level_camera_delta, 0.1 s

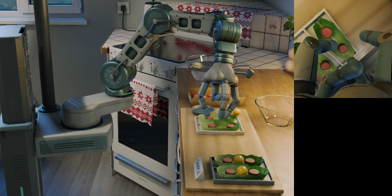R 221 492 1249, -14 94 -33, -98 -17 -7, 37, tips 0 -29 159, 58 0 157, 0 27 158, 23 0 98. Base. Camera 566, 0 33 94, 100 0 0

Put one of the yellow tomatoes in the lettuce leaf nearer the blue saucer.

R519483536501484494497t500503498i500500500m500500499r500500500 B500500500
